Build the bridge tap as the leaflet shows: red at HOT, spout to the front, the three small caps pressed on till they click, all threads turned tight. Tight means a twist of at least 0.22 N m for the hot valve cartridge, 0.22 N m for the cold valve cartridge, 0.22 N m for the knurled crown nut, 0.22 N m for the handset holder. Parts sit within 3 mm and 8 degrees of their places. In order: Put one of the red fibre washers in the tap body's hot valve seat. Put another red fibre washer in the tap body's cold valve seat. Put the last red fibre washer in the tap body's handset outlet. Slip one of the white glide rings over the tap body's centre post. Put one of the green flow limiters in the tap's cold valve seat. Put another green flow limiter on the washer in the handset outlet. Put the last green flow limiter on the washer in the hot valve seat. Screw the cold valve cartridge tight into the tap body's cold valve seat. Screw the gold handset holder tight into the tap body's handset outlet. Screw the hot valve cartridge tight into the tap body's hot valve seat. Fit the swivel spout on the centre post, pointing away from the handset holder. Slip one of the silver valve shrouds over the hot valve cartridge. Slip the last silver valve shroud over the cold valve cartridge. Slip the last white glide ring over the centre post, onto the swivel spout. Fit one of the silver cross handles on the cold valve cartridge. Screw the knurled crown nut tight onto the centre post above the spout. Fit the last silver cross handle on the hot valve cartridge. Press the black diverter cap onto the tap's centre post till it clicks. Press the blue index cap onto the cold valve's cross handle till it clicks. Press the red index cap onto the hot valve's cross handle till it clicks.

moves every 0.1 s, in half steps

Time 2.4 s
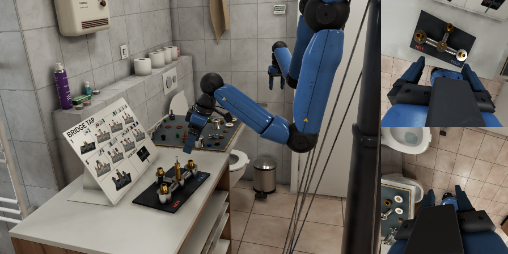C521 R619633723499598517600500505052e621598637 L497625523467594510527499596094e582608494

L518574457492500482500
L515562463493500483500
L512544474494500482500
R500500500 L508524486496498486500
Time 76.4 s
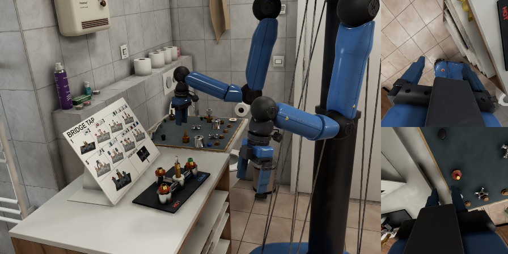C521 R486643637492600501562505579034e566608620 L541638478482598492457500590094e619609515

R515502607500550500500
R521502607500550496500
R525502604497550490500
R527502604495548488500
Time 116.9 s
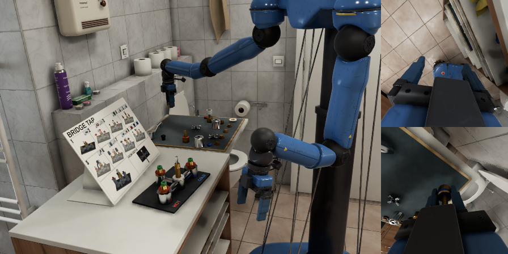C521 R469649731500600500459500591033e525586674 L540661478482598491457500590094e618634515

R500458500e500462500 L502462500e500460500
R502460500e500462500 L500462500e500462500
R502462500e500462500 L500462500e500460500
R500462500e500460500 L500462500e500460500
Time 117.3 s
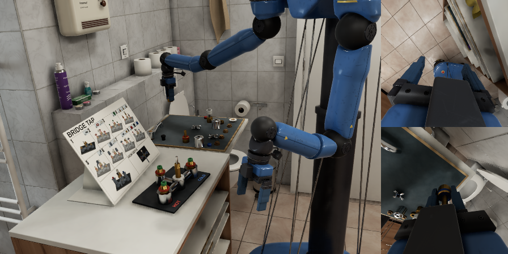C521 R469640731500600500459500591033e525577674 L541652478482598492457500590094e618626515

R500460500e500460500 L500462500e502460500
R500458500e500462500 L502460500e500460500
R500458498e500462500 L502460500e500460500
R502460498e500462500 L500462498e500460500
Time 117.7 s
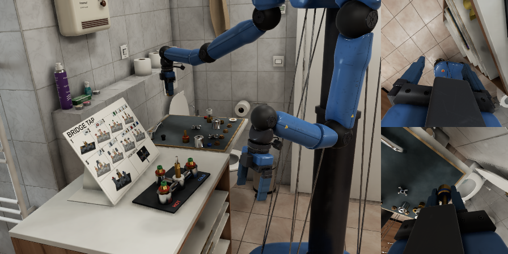C521 R469631731500600500459500591033e525568674 L541643478482598492457500590094e618617515

R502460500e500460500 L500462498e500460500
R500464500e500460500 L500464500e502460502
R500474500e500460500 L500474500e504464502
R500486500e500476500 L500488500e504478502
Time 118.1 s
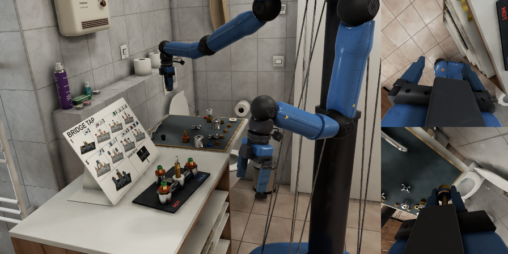C521 R469625731500600500459500591033e525560674 L540637478482598492457500590094e618608515

hold
hold
hold
hold
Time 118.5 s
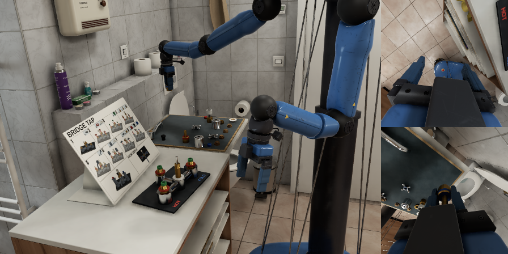C521 R469625731500600500459500591033e525559674 L540637478482598492457500590094e619607515

R501498486500494500500 L502498500
R503498466500486500500
R505502437500474500500
R504502413500464500500
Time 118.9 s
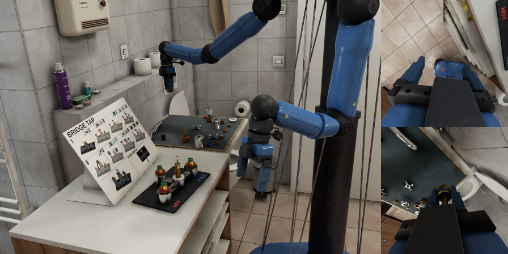C521 R469625721500600500446500584033e527569668 L541637478482598491457500590094e619607515

R505502399500458500500
R505504393500456500500
R505504393502456502500
R503504395505456508500
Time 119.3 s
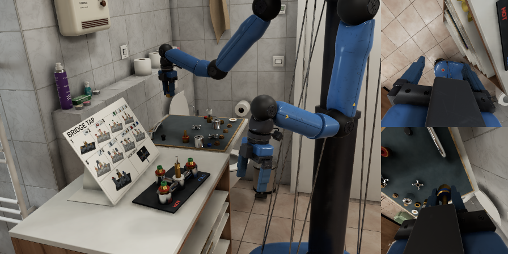C521 R470626698498600503421497562033e533585653 L541637478482598491457500590094e619607515

R503504397507456511500
R501504398509456511500
R501504396509456511500
R503504395509456509500
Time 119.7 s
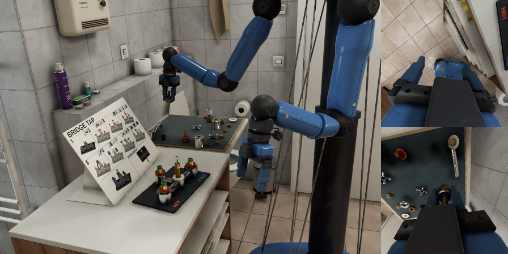C521 R471627675487599507406486532033e543596638 L541637478482598491457500590094e619607515

R503502395506456505500
R503502393504456504500
R505504395504454502500
R509504395504456502500
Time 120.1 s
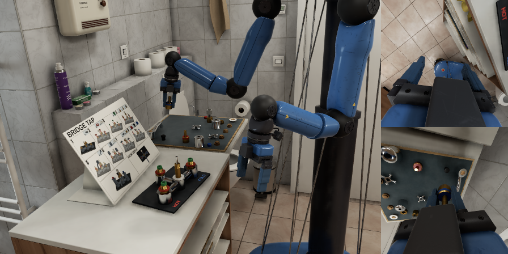C521 R472627652482598507402483497033e551602627 L541637478482598491457500590094e619607515

R509504393502456504500
R509504393505456506500
R509504393505456506500
R511502395502456504500
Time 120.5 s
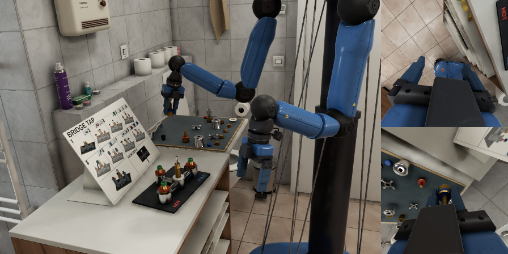C521 R474628628477597503409480464033e558605620 L541637478482598491457500590094e619607515

R513502394502454502500
R513504394502454500500
R515504394502456500500
R517504394502456500500
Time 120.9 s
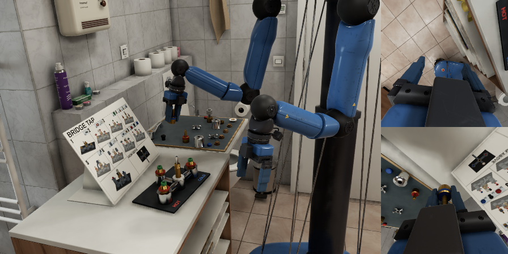C521 R477629605477597498426481435033e562606615 L541637478482598491457500590094e619607515

R521504394504456496500
R523502394503456492500
R525502395503456494500
R525504395504456496500
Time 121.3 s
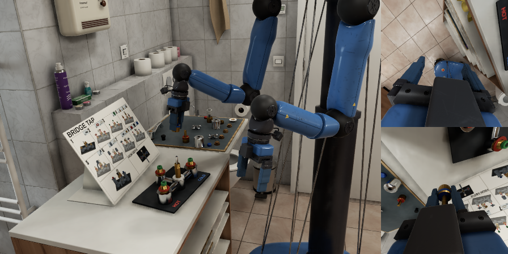C521 R482630582482598494452486413033e561606610 L541637478482598491457500590094e619607515

R527504395502456500500
R529502397500456500500
R531502399502456500500
R534504403504458498500
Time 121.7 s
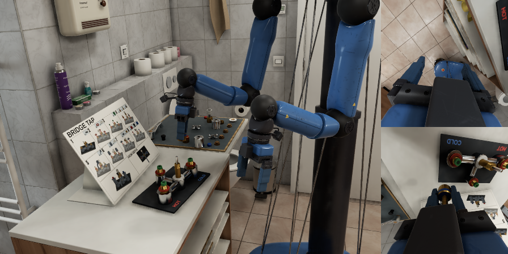C521 R489631559485598491483489402033e560605604 L541637478482598491457500590094e619607515

R533510415507462491500
R528516431513470483500
R520522456512480481500
R512522479511490483500
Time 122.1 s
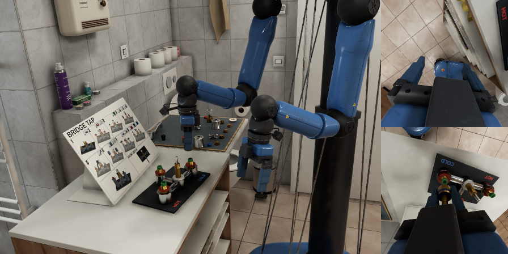C521 R494636546498600498503498400033e555602596 L541637478482598492457500590094e619607515

R505514494507496491500
hold
hold
hold
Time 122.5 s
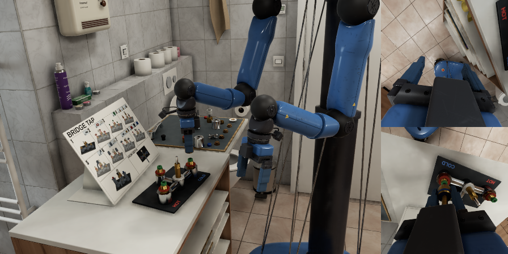C521 R495637546500600500503500400033e554601594 L541637478482598492457500590094e619607515

hold
hold
hold
hold
hold
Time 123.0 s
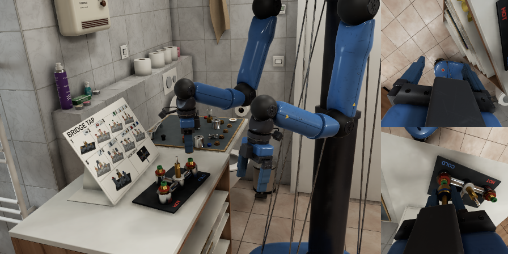C521 R495637546500600500503500400033e554601594 L541637478482598492457500590094e619607515

hold
hold
R502498500
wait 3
R502510502
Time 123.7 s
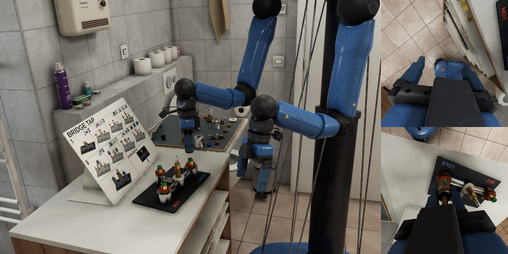C521 R495637546500600500503500400033e554601594 L541637478482598492457500590094e619607515

R502522502
R502534502
R500538500
R500530500
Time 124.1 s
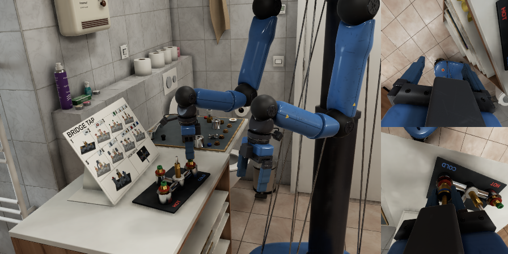C521 R495645546500600500503500400033e556602595 L541637478482598492457500590094e619607515

R502516500
R502510500
R500506500
R500504500
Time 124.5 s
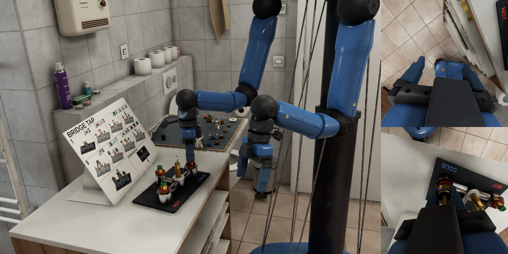C521 R495646546500600500503500400033e556602596 L541637478482598492457500590094e619607515

hold
R500506502
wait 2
R500502502
R498500502
hold
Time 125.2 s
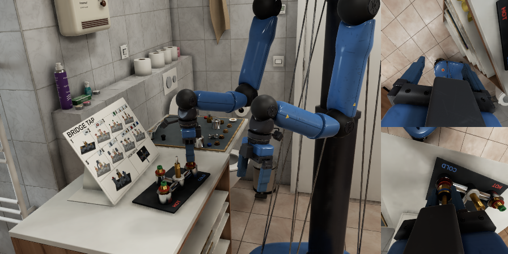C521 R495646546500600500503500400033e556602596 L541637478482598492457500590094e619608515

hold
hold
hold
R500500500
R500502500
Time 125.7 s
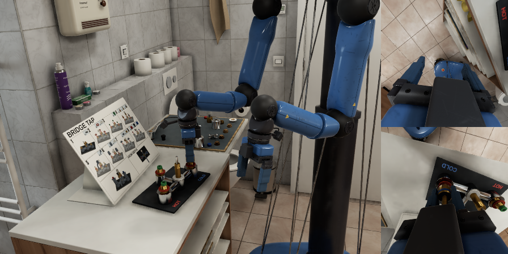C521 R495647546500600500503500400033e556602596 L541637478482598492457500590094e619607515

R502502500
hold
hold
hold
R500504500
